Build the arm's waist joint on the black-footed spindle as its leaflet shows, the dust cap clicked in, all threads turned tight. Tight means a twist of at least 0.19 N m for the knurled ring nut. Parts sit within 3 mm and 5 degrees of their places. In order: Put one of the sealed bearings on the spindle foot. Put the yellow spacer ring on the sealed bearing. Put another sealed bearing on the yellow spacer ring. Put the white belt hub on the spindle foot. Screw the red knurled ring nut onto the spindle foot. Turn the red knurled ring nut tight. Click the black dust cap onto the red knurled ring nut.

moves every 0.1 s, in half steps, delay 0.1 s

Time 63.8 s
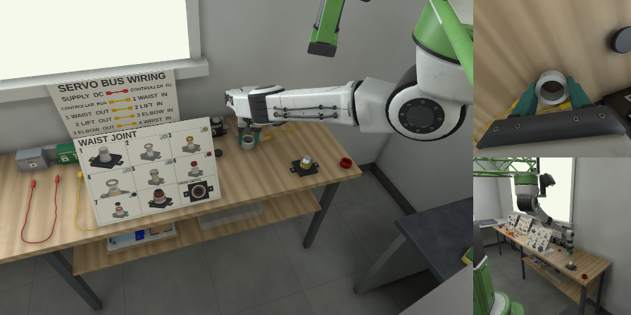C546 R520718482500600500400500497057e524618412

R521452489
R544458475
R569468463
R585474453e472478477
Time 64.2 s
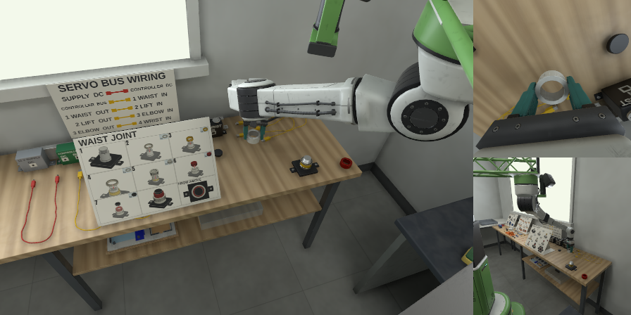C546 R527709479500600500400500497057e516611408

R592474451500498500500e478478486
R594474450e485482492
R594476450e493488496
R595484449e500496503
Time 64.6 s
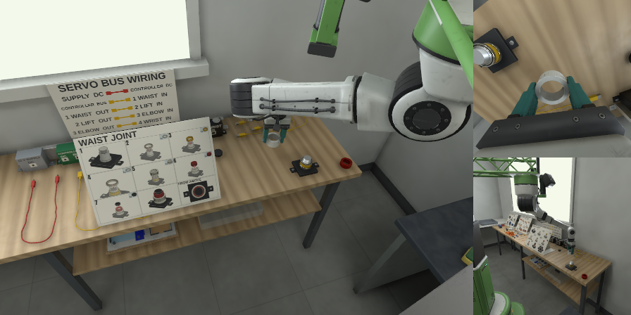C546 R546703468500600500400500496057e511607404

R596494447e506504508
R596502447e513512512
R591506450e519516515
R579512458e521518516
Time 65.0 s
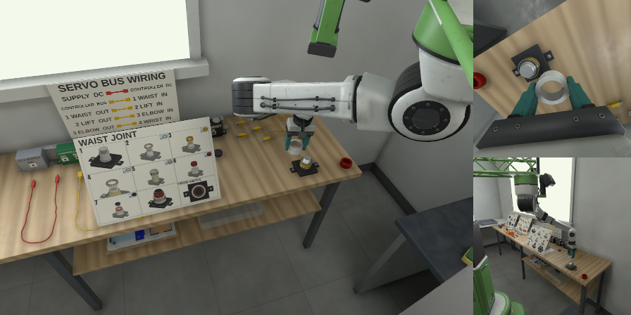C546 R566702457500600500400500496057e512607405

R559518467
R533524481
R512526492
R501516499
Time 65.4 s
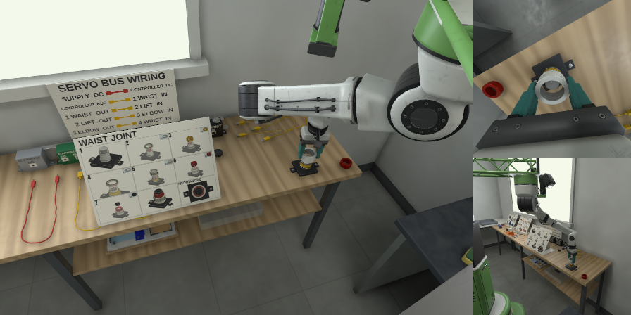C546 R577707451500600500400500496057e516612408

R499504501
hold
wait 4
R500502500
R499504501
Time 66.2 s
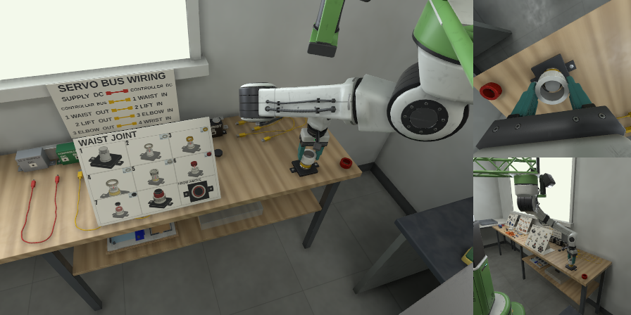C546 R577708451500600500400500496057e517613408

R500510500
R500514500
R501524499
R500530500
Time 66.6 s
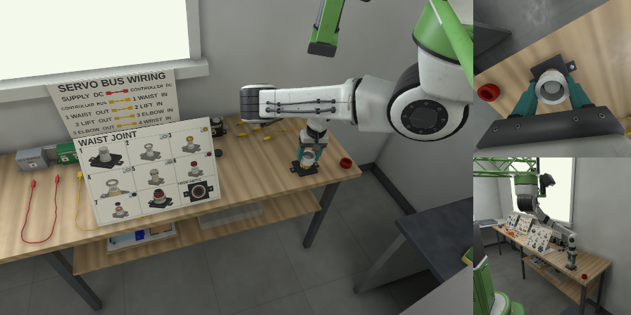C546 R577710452500600500400500496057e518614407

R500530500
R500522500
R500512500
hold
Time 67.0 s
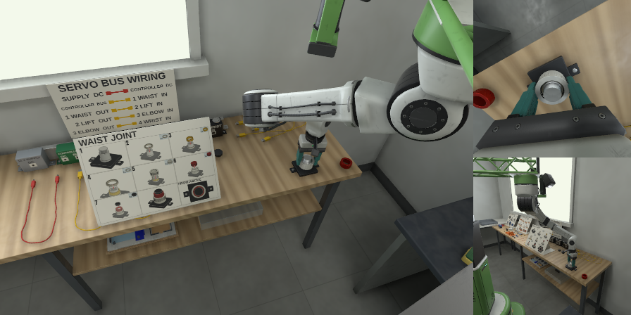C546 R577716452500600500400500496057e520618407

hold
R499502499500500500515
hold
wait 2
R500500500
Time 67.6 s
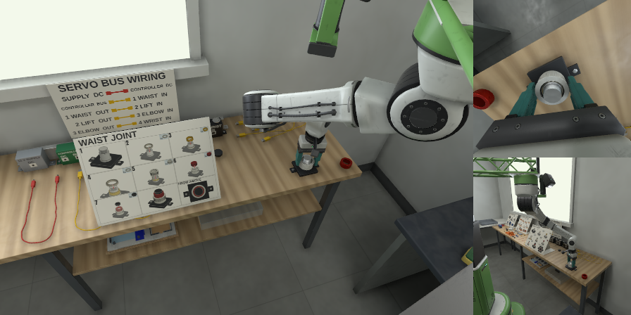C546 R577717451500600499400500497066e520618407

hold
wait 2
R500482500
R500462500500498500490e488476505
R507452501500494500500
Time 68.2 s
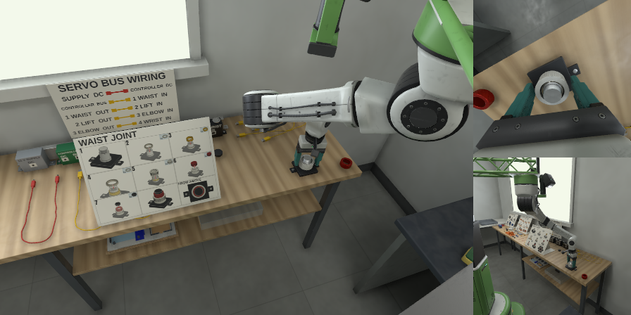C546 R577716451500600499400500497072e519617407

R520454502500488500500
R544464505500474500500
R568476508500458500500
R590486508500446500500e553532534
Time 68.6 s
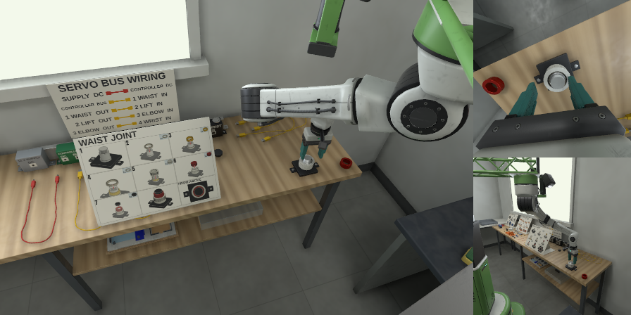C546 R581706452500600500401500486062e519614409

R598492511500440500500e564536536
R601504510500440500500e574544535
R600516509500442500500e578548527
R591522507500446500500e576546520
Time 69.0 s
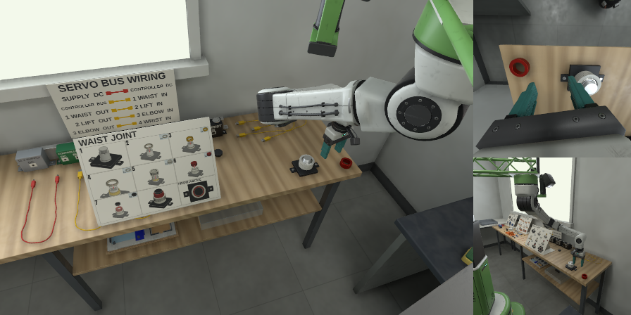C546 R602705454500600499415500447062e532622416

R577522507500452500500e569538514
R553520504500466500500e547526508
R528516501503480500500
R510510501
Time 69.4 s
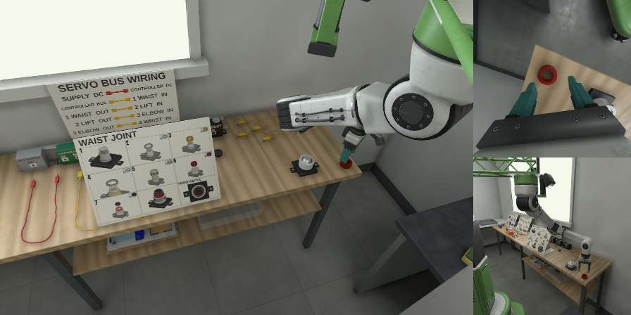C546 R618710456500600499438499421062e546630420

hold
hold
R500498500
hold
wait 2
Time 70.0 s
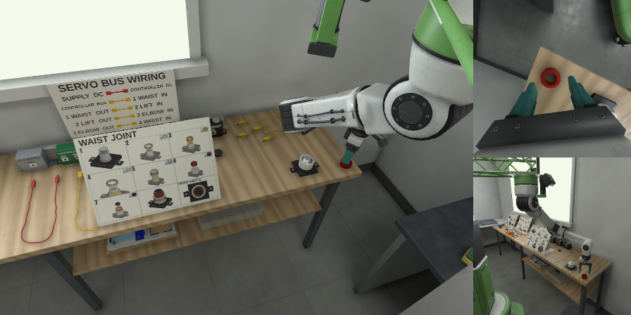C546 R619711456500600500441500419062e548631420

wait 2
R501514501
R504530504
R503540503
R501538501500500500475
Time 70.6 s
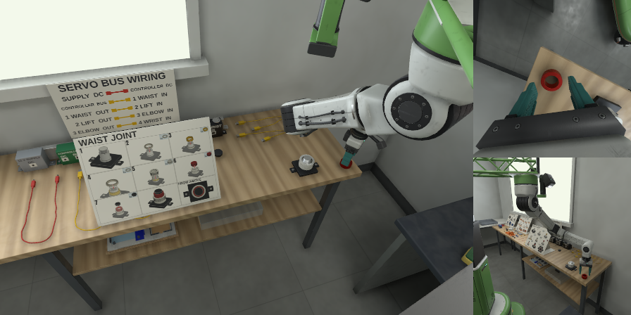C546 R620715457500600500441500419062e549632419

R500532500
R500522500
R500512500
hold
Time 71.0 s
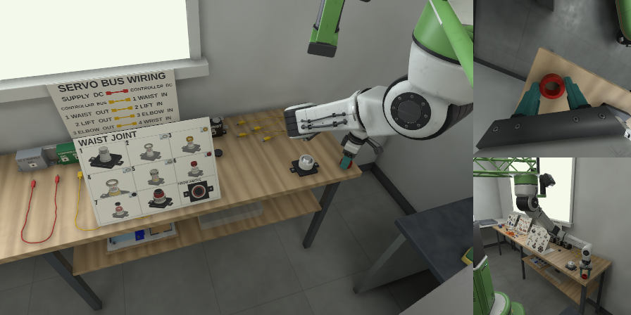C546 R620721457500600500441500419046e552635418

R500500500
R500500500500500500490
R500500500500500500490
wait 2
R500482500
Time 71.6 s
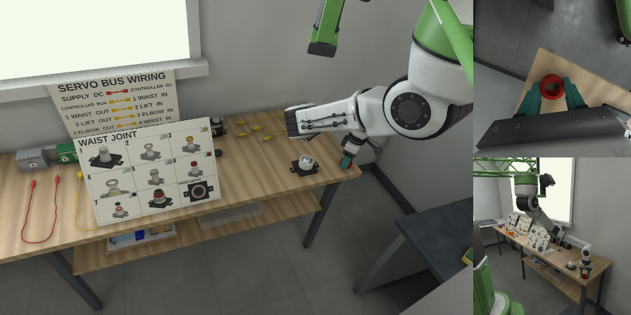C546 R620721457500600500441500419044e552635418

R500462500500498500500e486484509
R493448499500494500500e478478510
R480446498500490500500
R456452495499474499500
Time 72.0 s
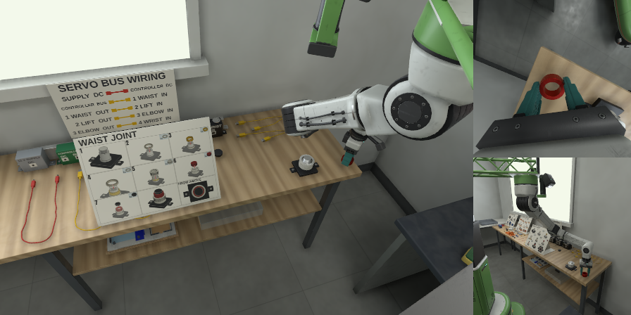C546 R619715457500600500443500418044e549633419

R432460492499456501500
R415462490499446501500e434496451
R406466488500442500500e431496443
R400478488500440500500e436500434
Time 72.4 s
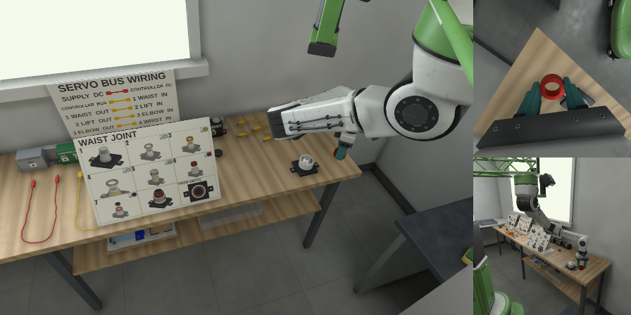C546 R606705455500600500468500405044e537631412

R402492487499442501500e445506429
R409502488499448501500e457506434
R419506489499456501500e466506442
R444510493500470500500e480506460
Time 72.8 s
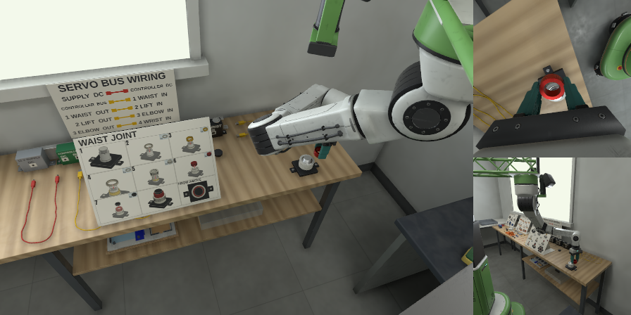C546 R585703453500600500510500400044e525632397

R469512496500484500500
R487508499500492500500
hold
hold
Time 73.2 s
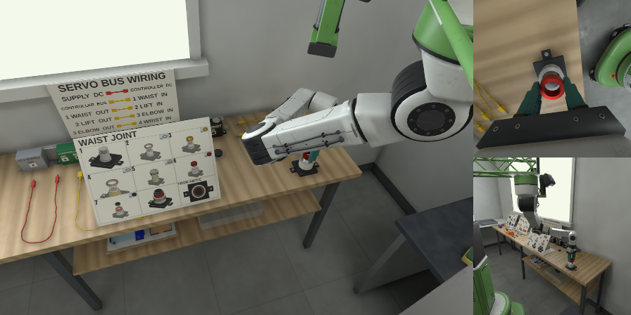C546 R577705452500600500525500403044e522633391

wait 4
R500502500
R499504501
R500508500
R501512501
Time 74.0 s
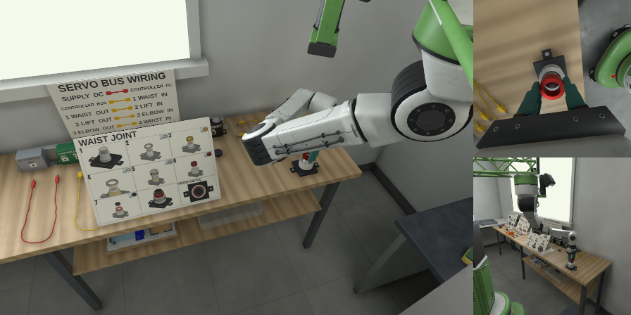C546 R577706452500600500525500403044e522633391

R500516500
R500516500
R501512499
hold
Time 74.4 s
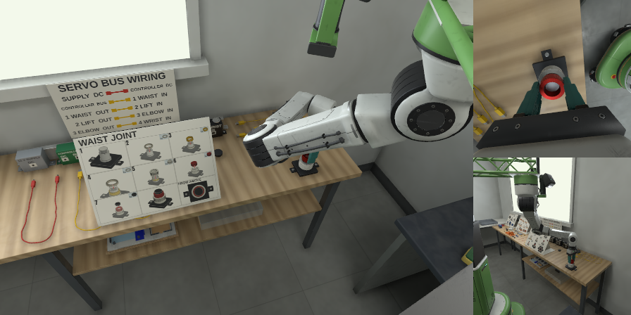C546 R577709452500600500526500403044e523635390

hold
R501504499500532500500
R501504499500564500500e486470525
R501504499500588500500
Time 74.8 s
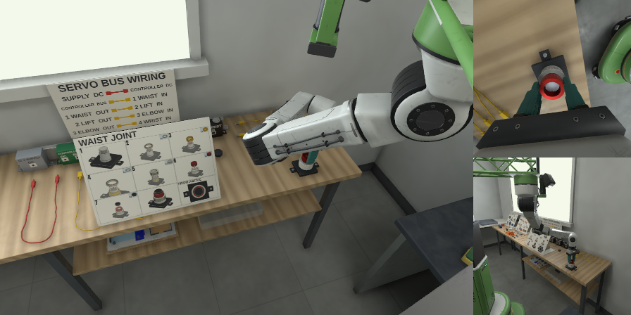C546 R577709452500600500510500401044e523634391

R501504499500602500500
R503504500500608500500e486454539
R503504500500608500500
R503504500500610500500
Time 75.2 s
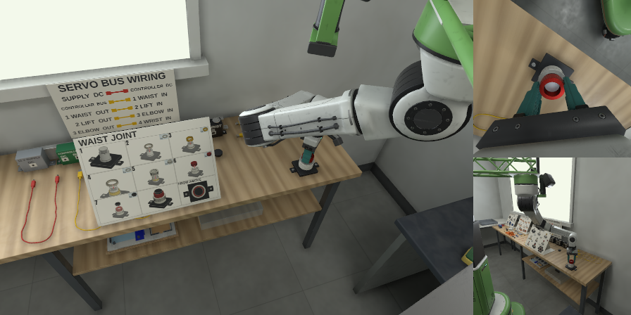C546 R577709452500600500441500419044e519624398

R501504501500610500500e495456538
R501504501500610500500
R503504500500608500500
R503504500500608500500e503462535
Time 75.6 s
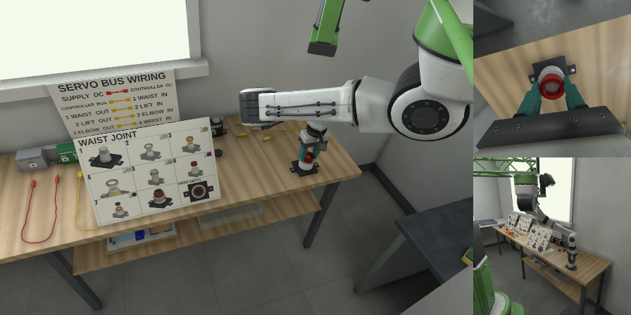C546 R577709452500600500401500486044e517615406

R503504500500610500500
R503504500499610499500
R503504500499608499500e509466532
R503504500500608500500
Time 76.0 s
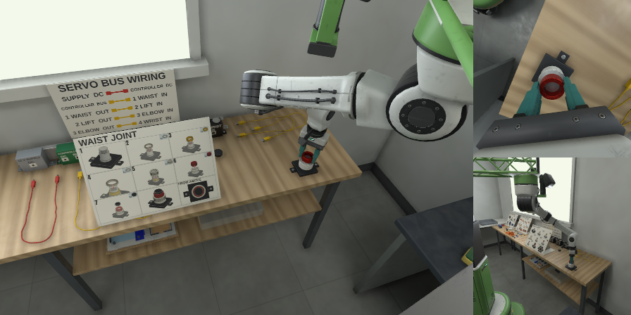C546 R577709452500600500420500561044e518607413

R503504500500610500500
R503504500499610499500e514470529
R503504500499610499500
R503504500499610499500e509488514
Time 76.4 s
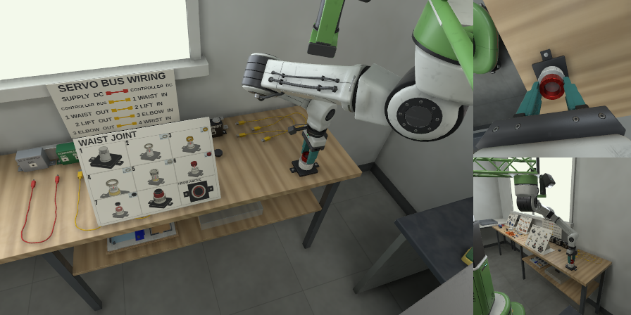C546 R577709452500600500488500599044e520600419

R503504500499608499500e506500505
R503504500499608499500
R503504500499608499500e501502501
R503504500499610499500e501508499
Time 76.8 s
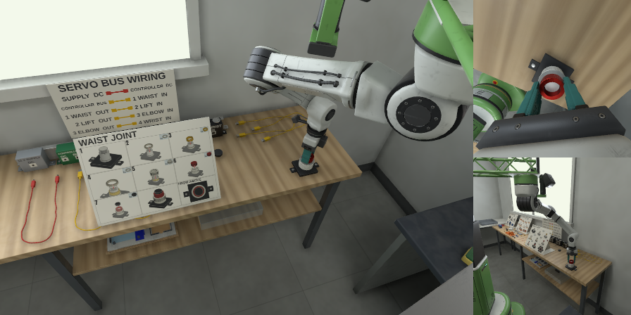C546 R577709452500600500562500578044e521597421

R503504500499610499500e500512494
R503504500499610499500
R503504500499606499500e501506499
R503504500500596500500
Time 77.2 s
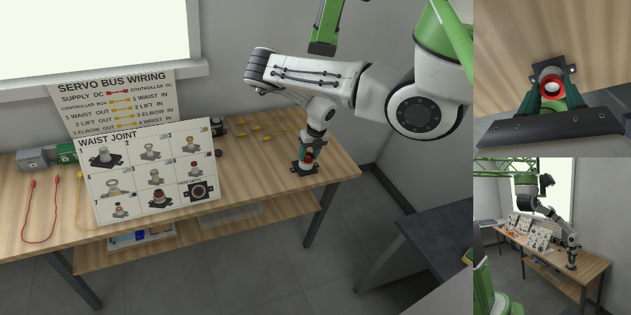C546 R577709452500600500599500510044e521597421

R503504500500578500510
R503504500499546499509
R503504500500518500500
hold
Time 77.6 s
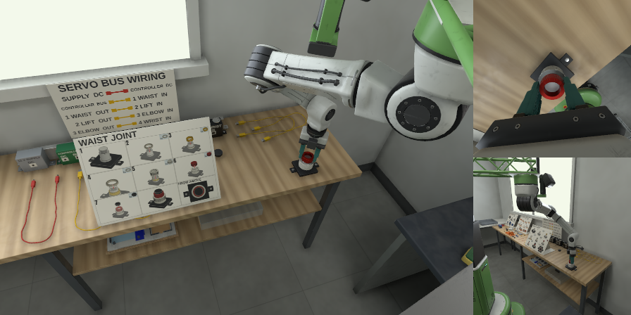C546 R577709452500600500594500465044e522596422

hold
hold
hold
hold
R499498499500494500500
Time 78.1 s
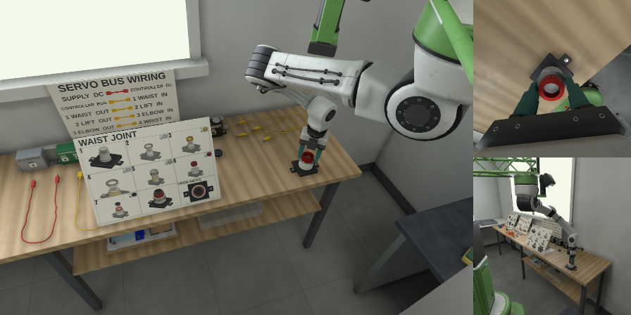C546 R577710452500600500593500464053e522597422

R499496499500484500500
R499496499500462500500
R499498499500440500500
R500500500500418500500
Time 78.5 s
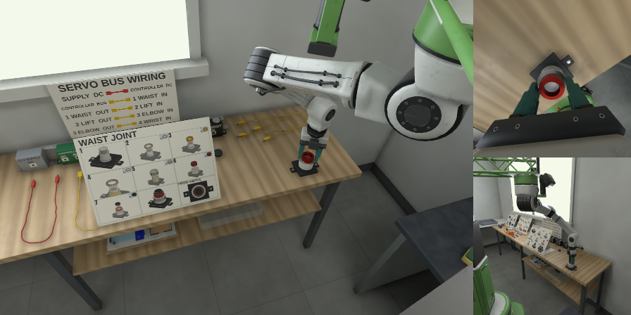C546 R577709452500600500599500484053e521597421

R500500500500404500500
R500500500500398500500
R500500500500396500500
R500500500500396500500e493526478
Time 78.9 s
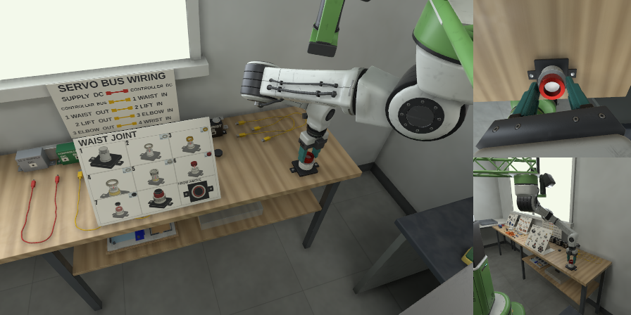C546 R577709452500600500586500552053e519603416

R500500500500398500500
R501500499499398501500
R500498500499396501500
R500500500501396501500
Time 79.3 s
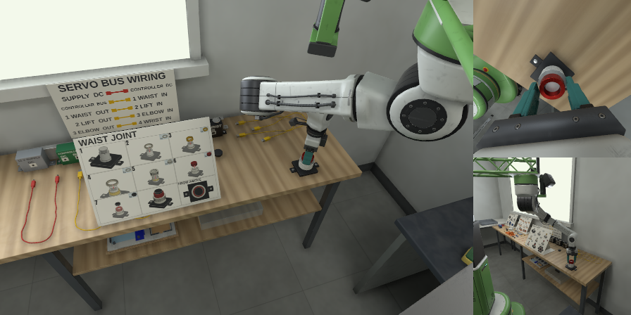C546 R577709452500600499526501597053e518610410

R500500500501396501500
R501500499500398500500
R500500500500398500500
R500500500500396500500e508538470
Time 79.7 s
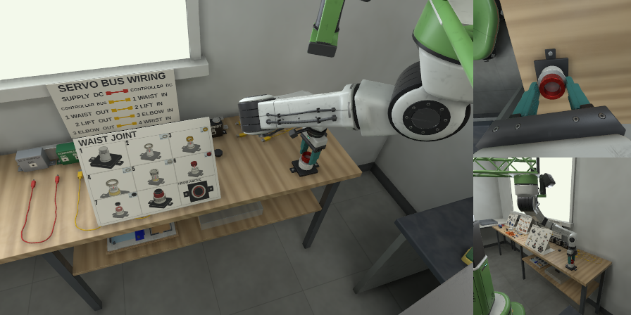C546 R577709452500600500452500587053e518619403

R500500500500396500500
R500500500499398501500
R501500499499398501500
R501500499500398500500
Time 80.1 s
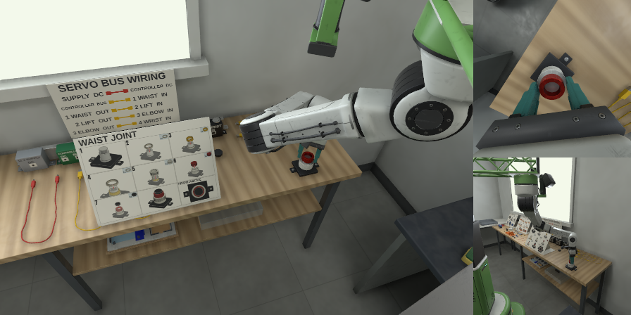C546 R577709452500600499404500529053e520628396

R500500500500396500500e522542466
R500500500500396500500
R500498500500400503500
R500498500500410503500
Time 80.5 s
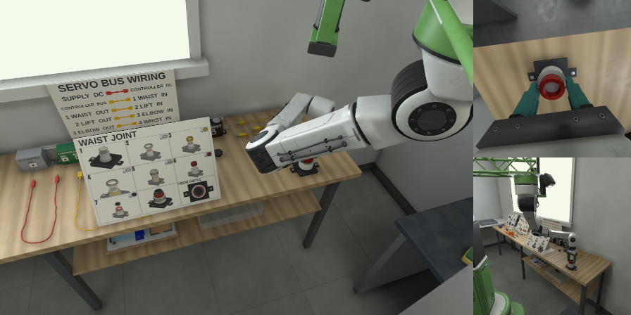C546 R577709452501600500411500455053e525637388

R500500500500426500500
R500500500500456500500
hold
hold
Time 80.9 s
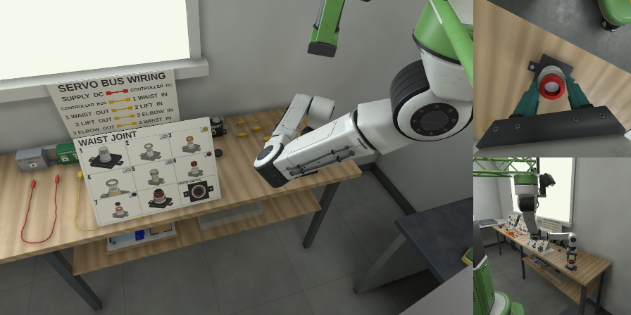C546 R577709452500600499439500421053e531644383

R501500499500502500460
R501500499500500500460
R500500500500500500460
hold
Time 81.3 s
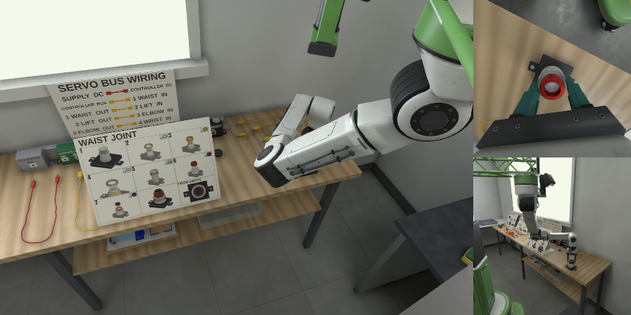C546 R577709452500600499439499421053e531645383

hold
R500500500500500500460
R500500500500500500490
R500500500500500500490
R500500500500500500490
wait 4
R500500500500532500500e482482514
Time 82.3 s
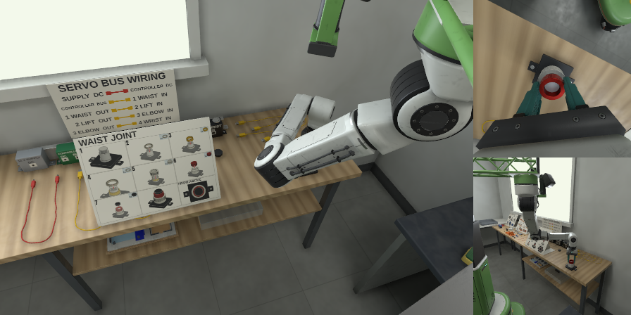C546 R577709452500600499439499421045e531645383

R500500500500566500500
R500500500500590500500
R500500500501604499500
R500500500501610499500e467448540
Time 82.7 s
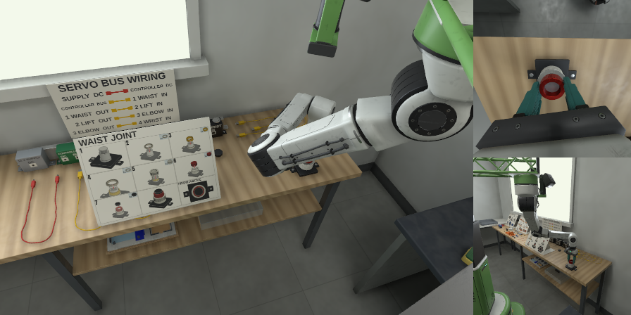C546 R577709452500600499408500461045e526639387

R500500500500610500500
R500500500500610500500
R500500500500612500500
R500500500500612500500
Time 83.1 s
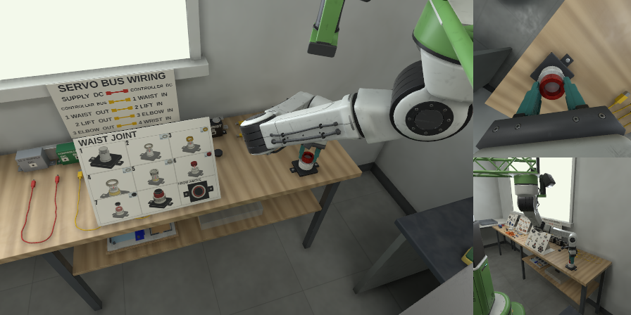C546 R577709452500600500408500540045e520628395

R500500500500610500500
R500500500500610500500e492452539
R500500500499612499500
R500500500499612499500
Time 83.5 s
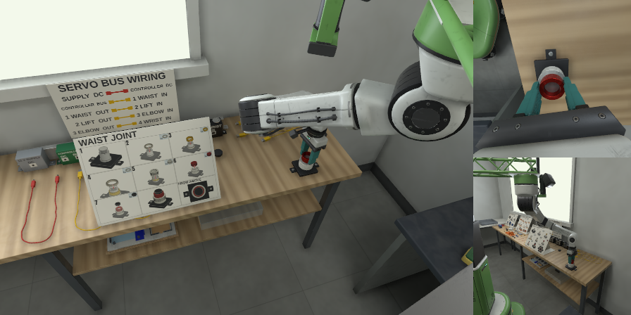C546 R577709452500600500467500595045e518619403

R501500499500610500500
R501500499500610500500
R501500499499610499500e503458535
R500500500500612500500
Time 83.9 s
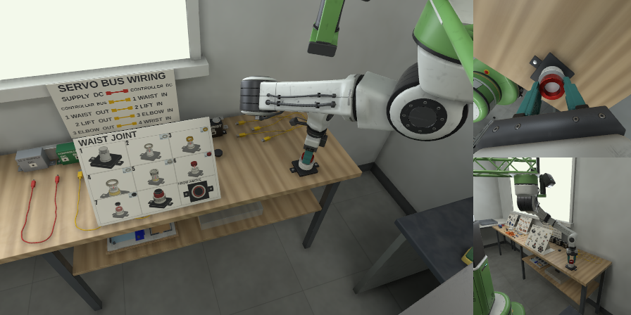C546 R577709452500600500547500588045e518610410

R500500500500612500500
R500500500500610500500
R500500500500608500500
R500500500500598500500
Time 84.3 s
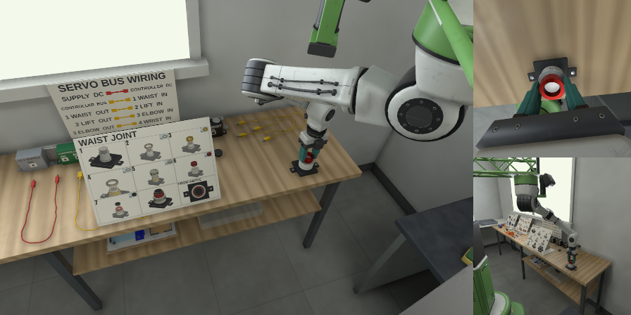C546 R577709452500600500597500526045e519602417

R500500500500580500510
R500498500500546500508e508486512
R500498500500516500500
hold
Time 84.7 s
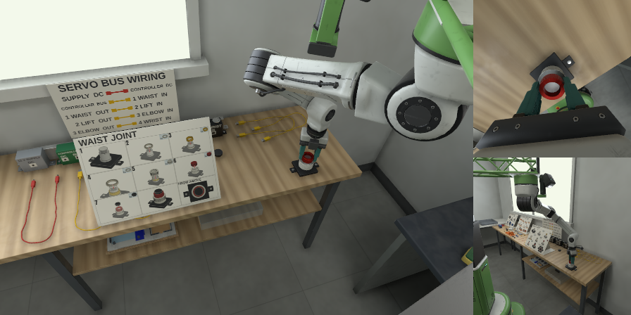C546 R577709452500600500598500479045e521598421

hold
R500500500500500500500
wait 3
R501498499500494500500
R503498500500484500500
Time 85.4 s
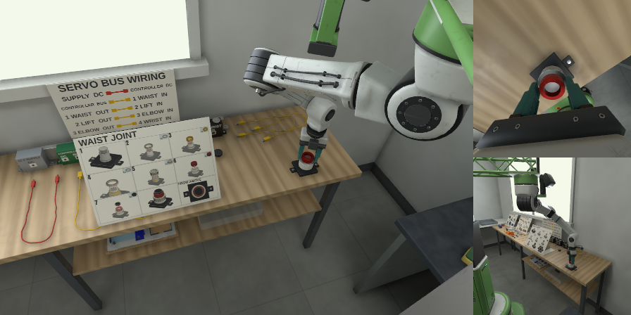C546 R577709452500600500598500479053e521598421

R501500501500462500500
R500500500500438500500
R499500499500416500500e492522482
R500500500500400500500
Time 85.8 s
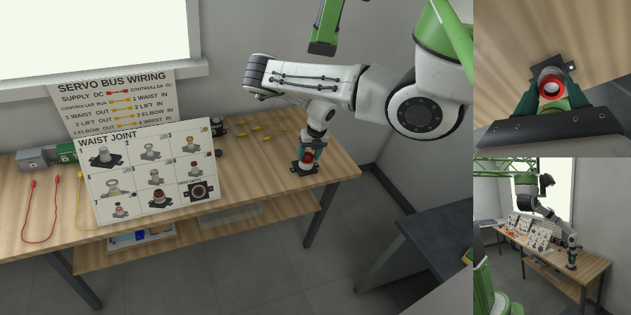C546 R577709452500600500599500513053e520600419

R500500500500394500500
R500498500500394500500
R501498499499394501500e495530476
R501500499499394501500
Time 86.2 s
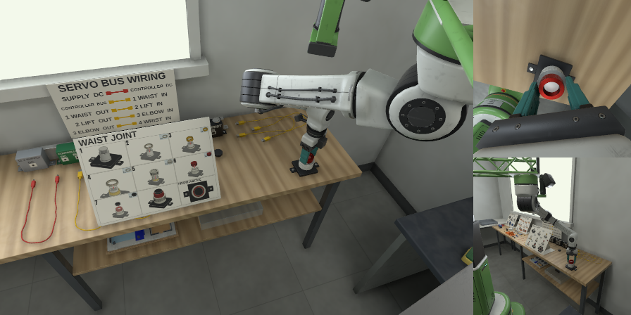C546 R577709452501600500561500579053e518607413

R500500500500394500500
R500500500501394501500
R500500500499394501500e501536472
R501500499500394500500
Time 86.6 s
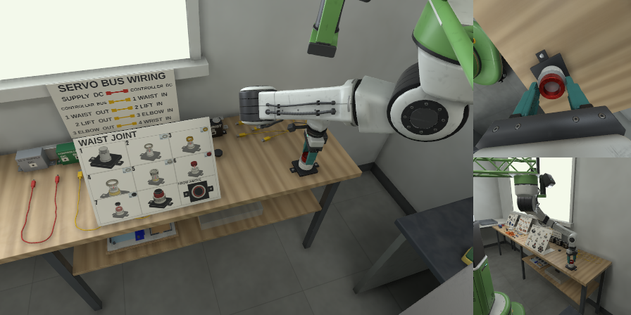C546 R577709452500600500487500599053e517615407

R500500500500394500500
R500500500500394500500
R500500500499394501500
R501498499499394501500e514540470
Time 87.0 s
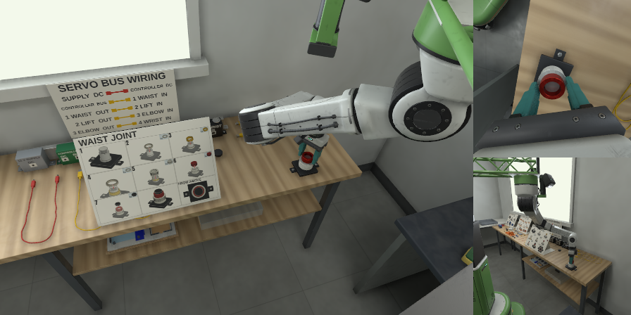C546 R577709452501600500420501561053e519623399

R501500499500396500500
R500500500501396501500
R500500500500394503500
R500500500499394501500e530544467
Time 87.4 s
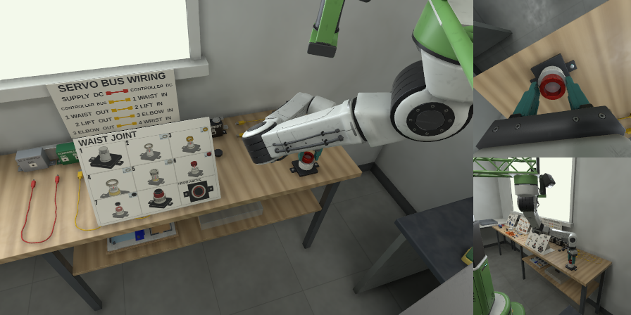C546 R577709452500600500401500487053e522633392

R500500500500394500500
R500500500500396500500
R501500499500408500500e535538470
R500500500501424501500
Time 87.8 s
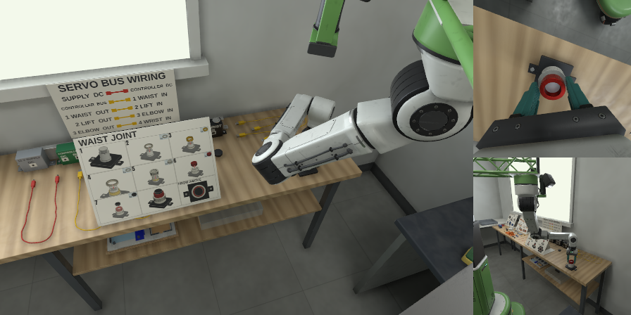C546 R577709452501600499438500421053e530643384

R500498500501456501500
R500498500500484500500
hold
R500500500500500500460
